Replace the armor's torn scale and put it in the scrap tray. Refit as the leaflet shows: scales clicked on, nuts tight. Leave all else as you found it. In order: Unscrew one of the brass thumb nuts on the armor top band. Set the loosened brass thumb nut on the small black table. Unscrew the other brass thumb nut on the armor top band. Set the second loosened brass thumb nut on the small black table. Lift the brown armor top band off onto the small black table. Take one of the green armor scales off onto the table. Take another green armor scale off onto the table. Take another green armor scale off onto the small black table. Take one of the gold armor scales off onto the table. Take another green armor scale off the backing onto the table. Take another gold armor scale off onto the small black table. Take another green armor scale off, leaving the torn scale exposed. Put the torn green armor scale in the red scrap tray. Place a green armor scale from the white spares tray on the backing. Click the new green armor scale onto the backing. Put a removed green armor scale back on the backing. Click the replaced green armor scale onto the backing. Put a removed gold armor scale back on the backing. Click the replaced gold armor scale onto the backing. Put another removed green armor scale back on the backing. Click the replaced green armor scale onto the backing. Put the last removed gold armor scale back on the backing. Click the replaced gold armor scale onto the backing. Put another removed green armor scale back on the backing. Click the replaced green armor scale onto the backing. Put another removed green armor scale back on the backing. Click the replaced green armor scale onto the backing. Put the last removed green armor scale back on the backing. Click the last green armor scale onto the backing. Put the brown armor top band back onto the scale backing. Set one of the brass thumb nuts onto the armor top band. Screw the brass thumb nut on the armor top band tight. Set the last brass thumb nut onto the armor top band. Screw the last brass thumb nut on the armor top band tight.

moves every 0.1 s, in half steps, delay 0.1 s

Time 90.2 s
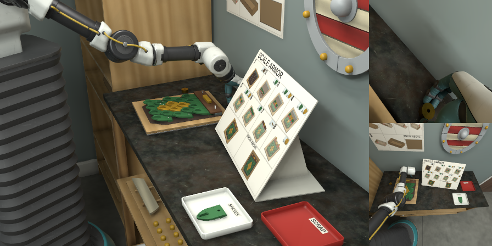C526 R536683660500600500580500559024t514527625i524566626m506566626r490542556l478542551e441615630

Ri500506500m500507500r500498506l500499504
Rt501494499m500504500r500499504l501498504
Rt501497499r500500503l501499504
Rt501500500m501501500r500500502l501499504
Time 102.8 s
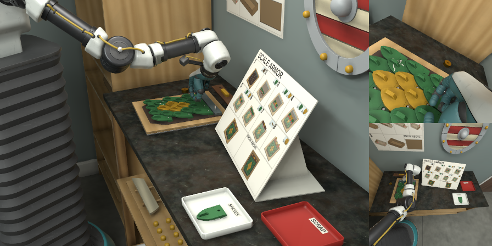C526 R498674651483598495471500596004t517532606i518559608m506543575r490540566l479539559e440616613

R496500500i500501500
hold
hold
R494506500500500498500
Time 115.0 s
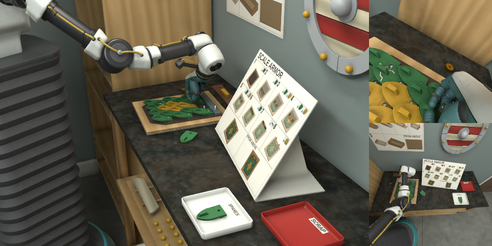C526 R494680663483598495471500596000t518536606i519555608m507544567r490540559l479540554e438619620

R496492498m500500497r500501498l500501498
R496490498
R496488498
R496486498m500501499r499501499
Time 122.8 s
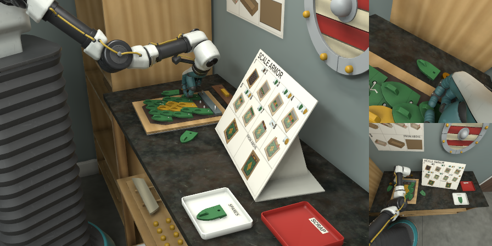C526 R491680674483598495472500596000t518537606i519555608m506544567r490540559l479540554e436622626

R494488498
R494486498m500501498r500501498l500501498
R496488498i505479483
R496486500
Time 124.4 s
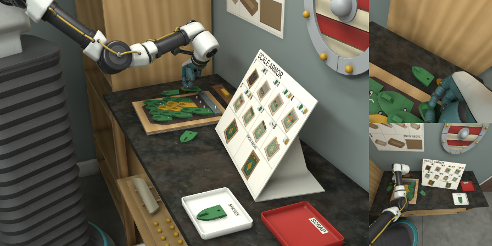C526 R492671678486599497476499597000t517537606i519555608m506545563r490543555l478542551e435622625

R517512588508520482500t502510494i502489493r500501500
R517526598510522480500t502509495i502491494
R517534598508522480500t501508496
R515540588508520480500t501507496i501492495
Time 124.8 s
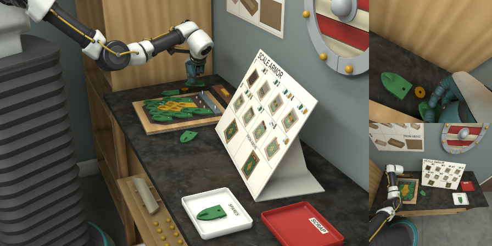C526 R496676697498600504489496599000t518537606i520555608m506546562r490543556l478542551e432624637

R513544578506516482500t501506497
R507542548504512486500i501493496
R502534526t501505498i501495497
R500518506t500502499i500498499
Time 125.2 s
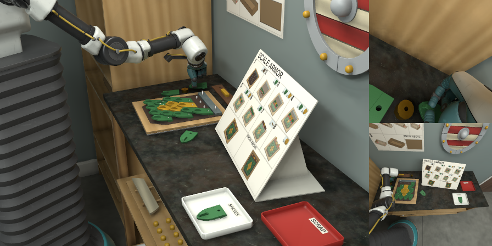C526 R499684708506600507497493600000t518536606i519555608m506546562r490543556l478542551e430623645

Rt500499500i499501500
Rt500497500i499503500
hold
hold
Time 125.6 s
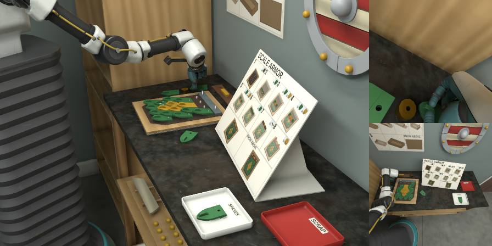C526 R499686709507599507497493600003t518534606i518557608m506546562r490543556l478542551e430623647

R496498500i500501500
hold
hold
R496480494
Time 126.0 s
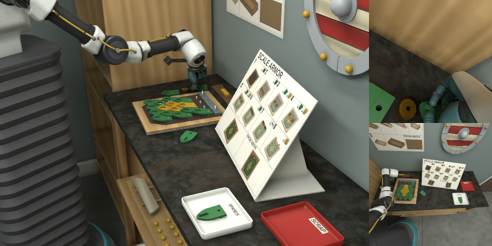C526 R499686709507599507497493600004t518533606i518558608m506546562r490543556l478542551e430623647

R494464484500498502500t500499500
R491454458498494504500t500501500i500501500m500499504r500499502l500499501
R483456432496490508500m500498507r500498506l501498505
R479462412496488512500i500501500m500499508r500498504l500499504
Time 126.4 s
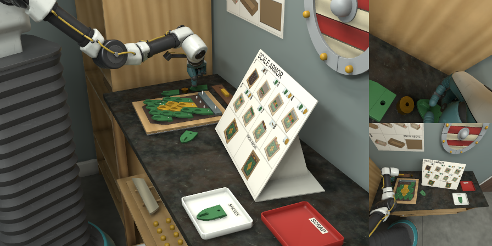C526 R498680703505600506495494600003t518533606i518559608m506545564r490543557l478541551e429625642

R477466404496486514500m500499507r500497504l501498504
R477476402496486514500m500500502r500498504l501499504
R477484402494486514500m500500502l501499504
R477490402494486514500m500500502
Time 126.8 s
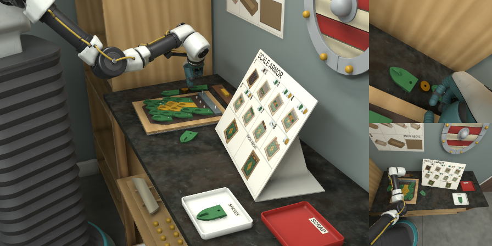C526 R493674681495600503485497599002t518534606i518560608m506544571r490539564l479539558e431626621

R477492402494486514500r500500502
R477496404494486514500m500500502l500500501
R479498410494486512500r500501501
R481504428494488510500r500501501
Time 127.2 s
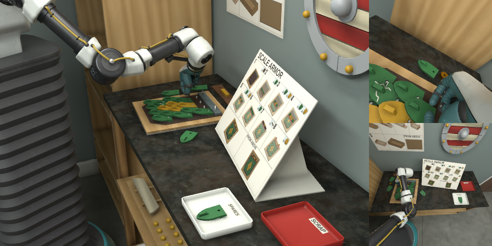C526 R489674662487599498475499597002t518534606i518560608m507543574r490539565l479539559e433623606

R487508448496492508500
R492506472
R496500490
hold
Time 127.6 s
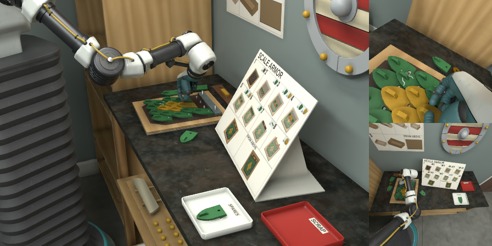C526 R487675654484599495472500596002t518534606i518560608m507543574r490540566l479539560e433621602

hold
hold
R498506500500498500500
R498516502
R498520502498498500500
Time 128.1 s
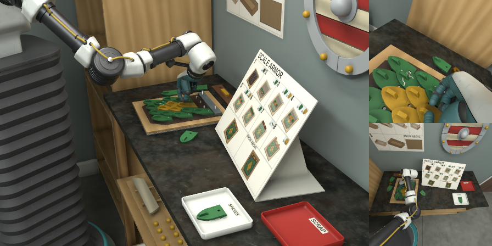C526 R487676654483599495471500596002t518534606i518560608m507543574r490540566l479539560e433622603

R498516502
R498510500
R498504500
R498502500
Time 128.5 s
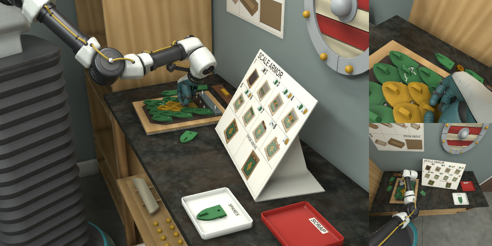C526 R487680655483598495471500596002t518534606i519559607m507543574r490540566l479539560e433622605

Ri499501501
hold
Rt500504500i500496501
hold
Rt499499500
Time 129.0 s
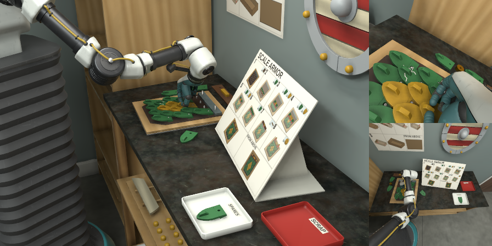C526 R487680655483598495471500596002t518534606i518559607m507543574r490540566l479539560e433622606

Ri500496501
Ri501495500
hold
Rt501505498i501497498
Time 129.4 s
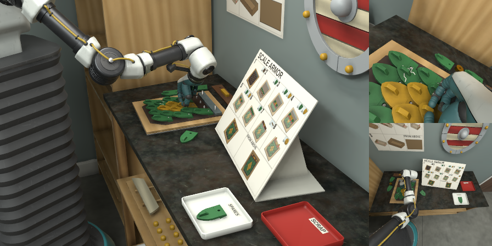C526 R487680655484599495471500596001t517533606i519555608m507543574r490540566l479539560e433622606

R496502496t502514493i502490493m500500497r500500498l500500498
Rt503522487i504483487r500500497l501500497
Rt503523485i504481485m500500497
Rt503524485i505480485m500500497r500500497l501501497
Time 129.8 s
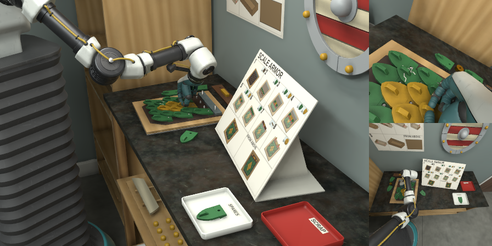C526 R488680655483598495471500596000t517535606i519554607m507544571r490540563l479539557e433622606

Rm500500497r500500497
R496500498i505479484m500500497l500500498
R496498498t503523484m500500497r500500497l500500498
hold
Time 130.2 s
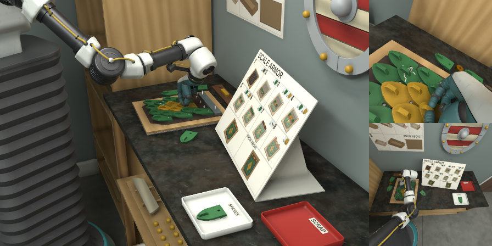C526 R488680655484598495471500596000t517536607i519554608m507544568r490540561l479540555e433622606

R496496498m500500497r500501497l500501498
R496494498
R496492498
R496490498m500501498r500501498l500501498
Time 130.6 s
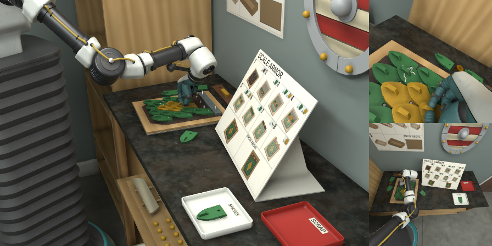C526 R488679655483598495471500596000t517536607i519554608m507544565r490541558l479540553e433622605

R496488498
R496486498
R496488500r499502499
R496486500
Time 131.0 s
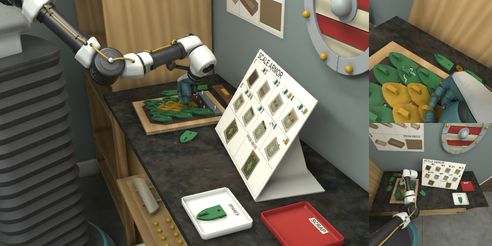C526 R487678654483598494471501596000t517536607i519554608m507545563r490542556l478541551e433622604

R496480502
R498476500
R498472500
R498474500
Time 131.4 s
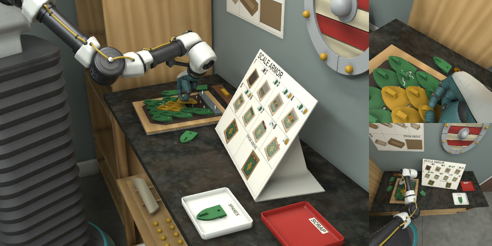C526 R487674654484598494471501596000t517536607i519554608m507545563r490543556l478541551e433621602

R496482502
hold
hold
R498496500
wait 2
R482490516502500498500t504521485i505480484
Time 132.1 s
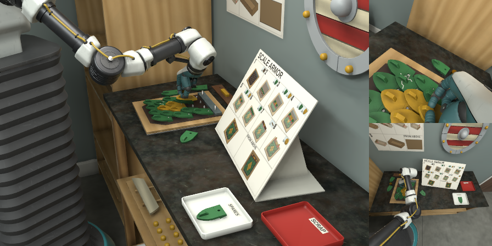C526 R487672655484598494471501596000t517536607i519554608m507545563r490543556l478541551e433620602

R463486535504502494500t504517489i504483488
R445488555506502490500t503513492i503486491
R433494565506502490500t503511493i503488492
R425498573506502490500t502510494i502490493
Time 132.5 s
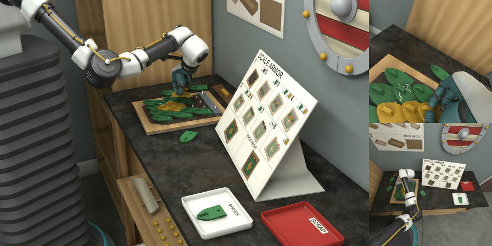C526 R480671662488599497472499596000t517536607i519554608m507545563r490543556l478541551e428625598

R425502575508504488500t502509495i502491494
R427510573508504488500t501508496i501492495
R429518573508502488500t501507497
R431528569506502490500i501493496
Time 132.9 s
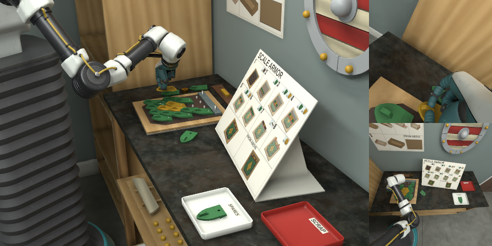C526 R467672676495600502474497596000t517536606i519554608m507545563r490543556l478541551e419632601

R433536567506502490500t501507497
R439542561504502490500t501506497i501494496
R447540555504502490500
R463538537
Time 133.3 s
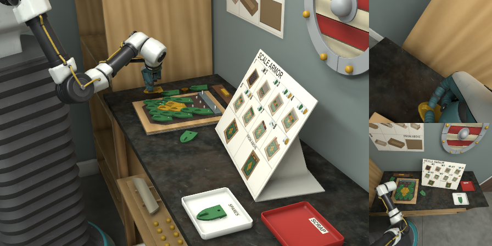C526 R453680691503600506475495597000t517535606i519554608m507545563r490543556l478541551e399644617

R482530518502500496500t501505498i501495497
R494516506t500502499i500498499
Rt500499500i500501500
Rt500496500i500503500
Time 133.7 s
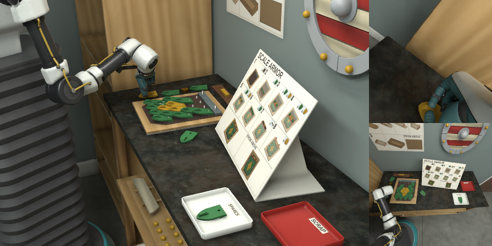C526 R450686694505600508475494597000t517535606i519554608m507545563r490543556l478541551e394645619

Ri500503500
hold
Rt500502500i499503500m500499504r500499502l500499502
Rm500500506r500498506l501498505
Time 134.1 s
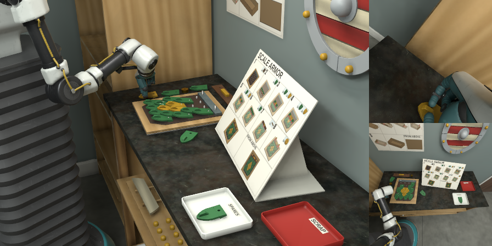C526 R450686694505600508475494597005t517531606i519558608m507545563r490543556l478541551e394645619

R500498500m500500506r500499504l500499504
Rm499500506r500497504
Rm500500502r500498504l500500502
Rm500500502
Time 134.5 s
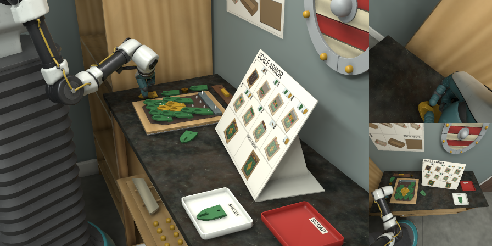C526 R450686694505600508475494597003t517534606i518560608m507544570r490541561l478540555e395645619

Rm500500502
Rr500500502l501500502
R498498502m500500502r500501502
Rm500500502
R500498502l500500501
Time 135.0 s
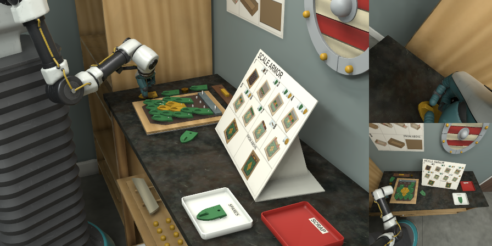C526 R450686694505600508475494597003t517534606i518560608m506544573r490540565l479540558e394645619

hold
hold
Rl500499501
R500490500
R504474496498500502500
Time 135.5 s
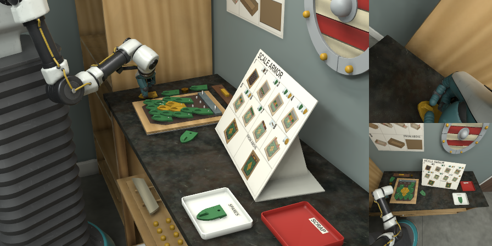C526 R450686694505600508475494597003t517534606i518560608m506544574r490540566l478539559e395645619

R520460482498500504500
R545458465496500508500l501500500
R563462449494498512500
R573466441492498514500
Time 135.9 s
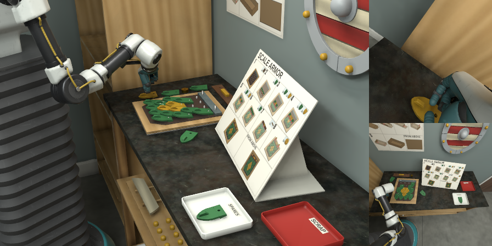C526 R454680691503600506475495597003t517534606i518560608m506544574r490540566l478539560e402643615

R575472439492498514500
R575480439492498514500
R575486441492496514500
R571492441492498514500
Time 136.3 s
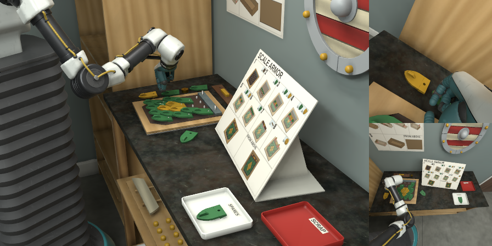C526 R471674676491600500473498596003t517534606i518560608m506544574r490540566l479539560e423631607

R563498447494498512500
R547506459496498508500
R528506476496498504500
R510502490498500502500
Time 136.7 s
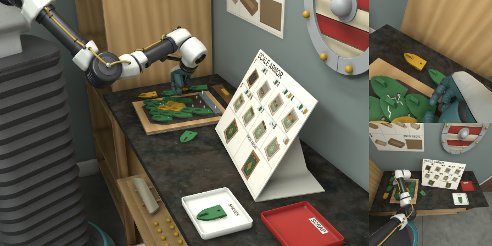C526 R482675667484599496472499596003t517534606i518560608m506544574r490540566l479539560e430626609

hold
hold
hold
R498506498
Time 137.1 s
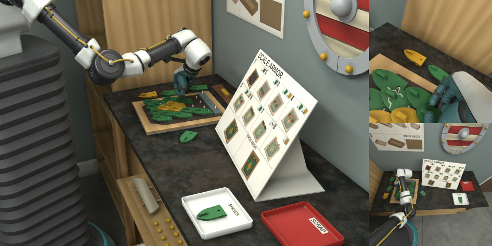C526 R484675666483598495472500596003t517534606i518560608m506544574r490540566l479539560e431625610

R500516498498498498500
R500520500
R498514502
R498508500
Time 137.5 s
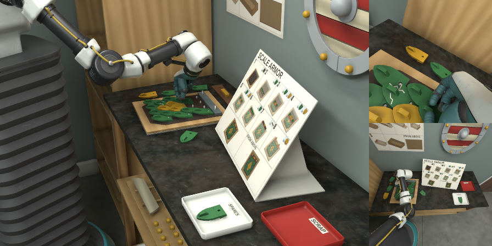C526 R484679665484599494471501596003t517534606i518560608m506544574r490540566l479539560e431626612

R498506500
hold
hold
hold
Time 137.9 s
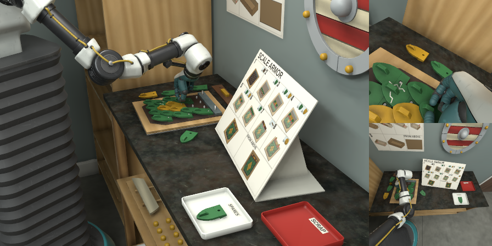C526 R484680666484599495471501596002t517534606i518559607m506544574r490540566l479539560e431626612

Rt500504500i500496501
hold
Rt500499500
Ri501495500
hold
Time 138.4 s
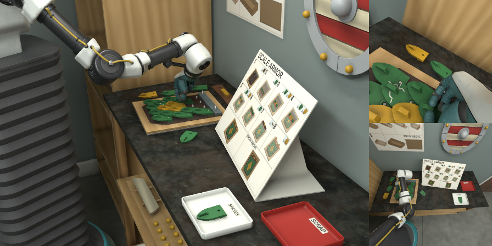C526 R484680666484599495471500596001t517534607i519556608m506544574r490540566l479539560e431626612

Ri501495500
Rt500505498i500497498
Rt502515493i502489493m500500497r500500497l500500498
Rt503522486i504483486
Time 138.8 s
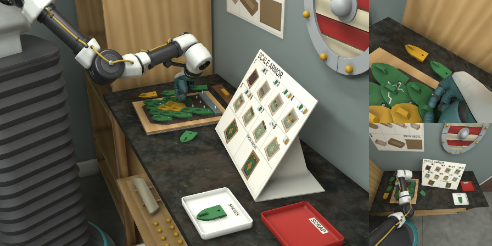C526 R484680666484599495471500596000t517534606i519554607m506544574r490540566l479539560e431626613

Rt504523485i505480485m500500497r500500497l501500497
Rt503523484i505479484m500500497r500500497l501501497
R496500496m500500497r500500497
Rm500500497r500500497l500500498
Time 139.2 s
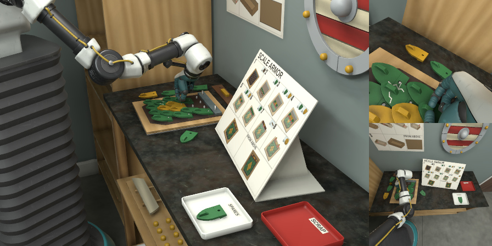C526 R485680666484599495471500596000t517536606i519555608m507544570r490540561l479540555e431626612

R496498496m500500497r500500497l500500498
R496496496
Rm500500497r500501497l500501498
R496494496
